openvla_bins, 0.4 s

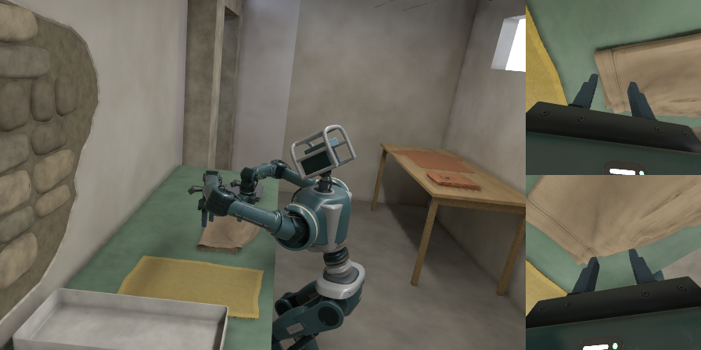R -92 192 1765, -15 92 36, 46 -26 85, 50. L -242 205 1688, -13 92 37, 39 -29 87, 50. Base. Camera 866, 10 -95 -31

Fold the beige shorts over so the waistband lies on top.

118 145 94 141 86 103 116 120 136 123 139 93 109 116 128 128 128
